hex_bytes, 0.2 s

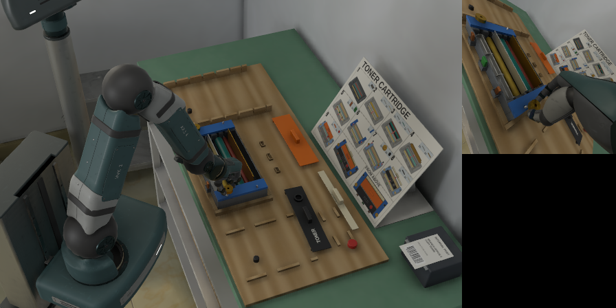R -10 1283 1150, 1 100 0, 70 -1 71, 10, tips 15 30 124, 15 65 125, 6 45 63. Base. Camera 1386, 0 71 71, 100 0 0

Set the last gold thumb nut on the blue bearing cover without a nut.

81E80A82C7FD8027F0FFF800800800800800800800800800800800800
